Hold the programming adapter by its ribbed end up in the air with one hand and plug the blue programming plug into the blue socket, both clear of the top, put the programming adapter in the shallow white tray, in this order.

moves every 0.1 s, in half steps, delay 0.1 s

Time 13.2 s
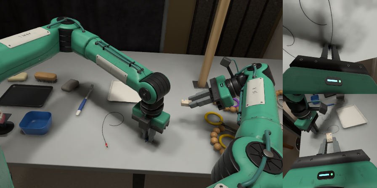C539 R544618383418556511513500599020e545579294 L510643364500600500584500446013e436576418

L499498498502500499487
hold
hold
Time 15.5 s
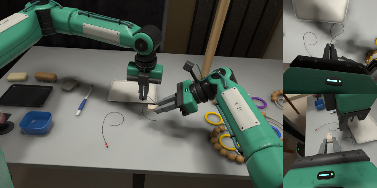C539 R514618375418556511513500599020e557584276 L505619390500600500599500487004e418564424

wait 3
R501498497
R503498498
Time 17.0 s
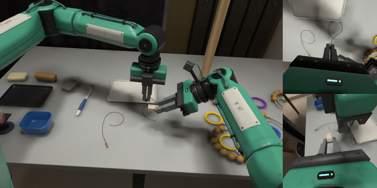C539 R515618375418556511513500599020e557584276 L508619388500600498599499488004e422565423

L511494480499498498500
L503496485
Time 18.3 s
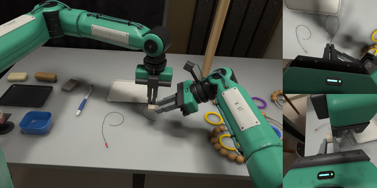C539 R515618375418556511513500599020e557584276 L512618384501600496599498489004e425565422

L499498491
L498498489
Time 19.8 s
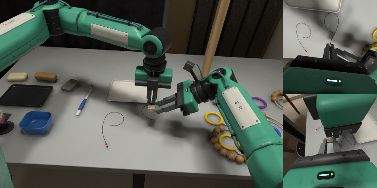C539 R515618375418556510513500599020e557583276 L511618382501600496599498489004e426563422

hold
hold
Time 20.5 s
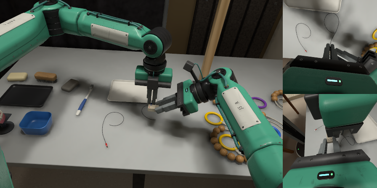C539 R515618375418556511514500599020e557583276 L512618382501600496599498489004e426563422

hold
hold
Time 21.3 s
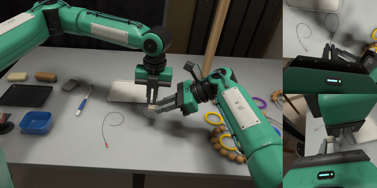C539 R515618375418556511513500599020e557583276 L511617383501600495599498489008e426563422

R490500522500504500500 L440454504
R478502545502508499500 L423454507
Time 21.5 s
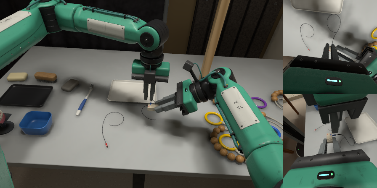C539 R515618376418556511514500599020e557583277 L509613383501600496599498489008e423561423

R470506568502512499500 L422456506500500500523
R462508586502516499500 L442466503
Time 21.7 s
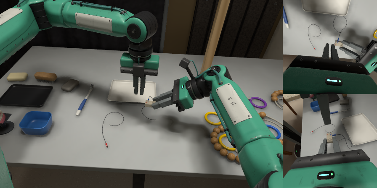C539 R513619381418556514516500599020e555583280 L501609384502600496599498489008e415560425

R459508597502518499500 L463480500
R459510600504518500500 L483490498
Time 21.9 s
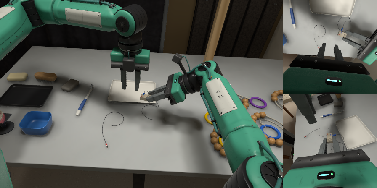C539 R508620393419556519523500597020e550584288 L493604385502600496599497489031e409559426

R458512598504518500500
R460516595503518501500
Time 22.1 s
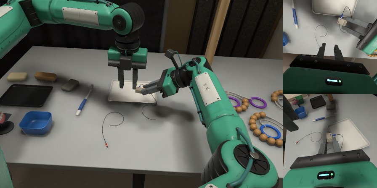C539 R503622405421556525529499596020e543584296 L492604385502600496599498489031e407558426

R464524585503518501500
R475546556503512501500
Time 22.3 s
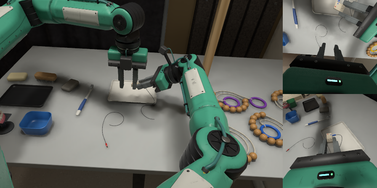C539 R499624415422555530535499594020e534585304 L492604385502600496599498489031e407558426

R490564522
R499562503
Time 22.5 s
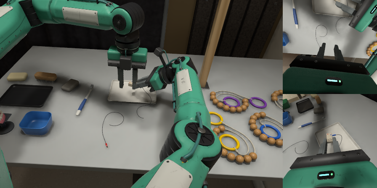C539 R497630421423555533538498592020e525587310 L491604385502600496599498489031e407558426

R500546496
R497530495
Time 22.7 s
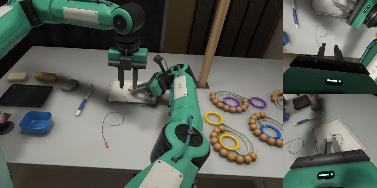C539 R497637421423554533538498592020e520590312 L492604385502600496599498489031e407558426

R499518494
R499508494
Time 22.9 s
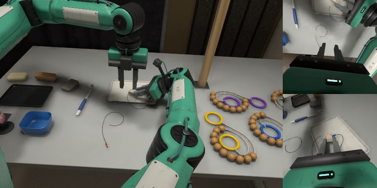C539 R497640421423555533538498592020e518592313 L492604385502600496599498489031e407558426

hold
hold
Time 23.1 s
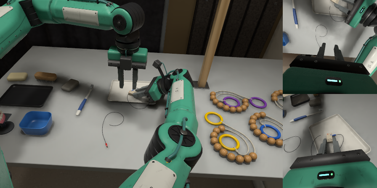C539 R497641421423555533538498592020e517593313 L492604385502600496599498489031e407558426

R499496494
hold
R499496494500500500511
hold
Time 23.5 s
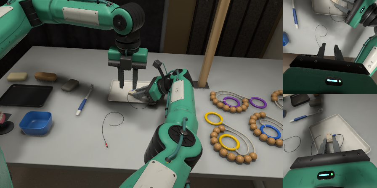C539 R497641421423555533538498592020e517593313 L492604385502600496599498489031e407558426

hold
hold
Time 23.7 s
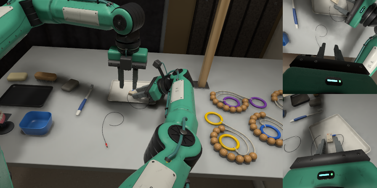C539 R497641421423555533538498592031e517592313 L492604385502600496599498489031e407558426

R499492494
R502480492
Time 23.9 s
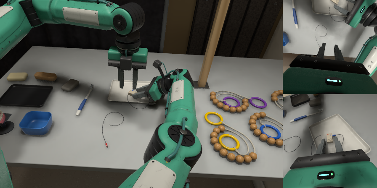C539 R497641421423555533538498592031e517592313 L492604385502600496599498489031e407558426

R508462491500502500520
R512440489
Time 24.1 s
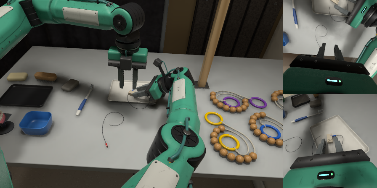C539 R498638421423555533539498592031e519592313 L492604385502600496599498489031e407558426

R517424486
R517418486
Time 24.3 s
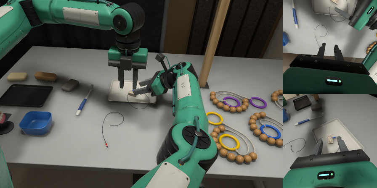C539 R499631420423555534539498592051e523589311 L492604385502600496599498489031e407558426

R516430488
R509454492e504474502
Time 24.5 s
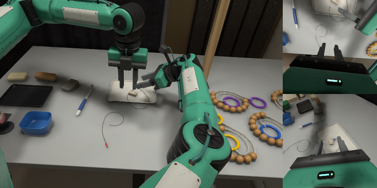C539 R501623419424555534539498592051e528585308 L492604385502600496599498489031e407558426

R505474493e500484504
R501488495e496492505
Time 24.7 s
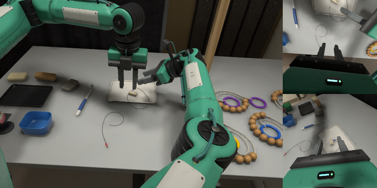C539 R502619419423555534539498592051e529582308 L492604385502600496599498489031e407558426

hold
hold
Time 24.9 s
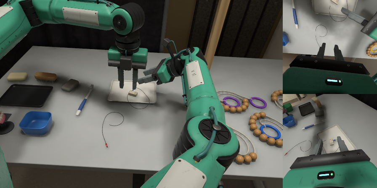C539 R503618418423555534539498592051e530581308 L492604385502600496599498489031e407558426

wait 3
R499498494
hold
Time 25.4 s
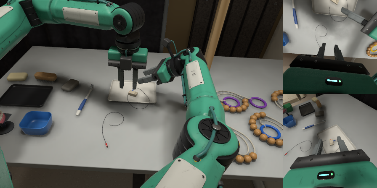C539 R502618418423555534539498592051e530581308 L492604385502600496599498489031e407558426

hold
hold
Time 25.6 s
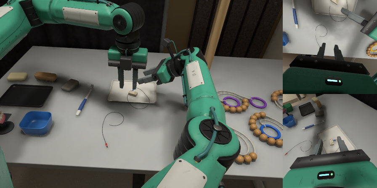C539 R503618418423555534539498592051e530581307 L492604385502600496599498489031e407558426

hold
hold
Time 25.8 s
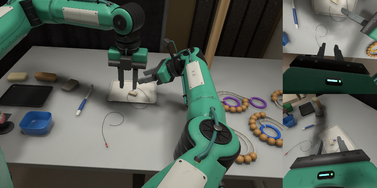C539 R503618418423555534539498592051e530581307 L492604385502600496599498489031e407558426

hold
hold
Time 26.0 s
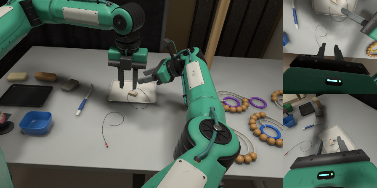C539 R502618418423555534539498592051e530581307 L492604385502600496599498489031e407558426

hold
hold
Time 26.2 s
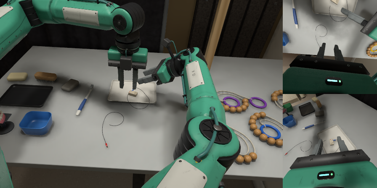C539 R502618418423555534539498592051e530581307 L492604385502600496599498489031e407558426

hold
hold
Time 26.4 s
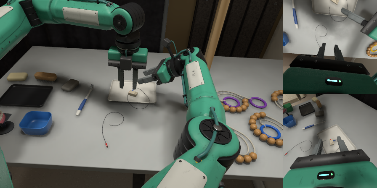C539 R502618418423555534539498592051e530581307 L492604385502600496599498489031e407558426

done
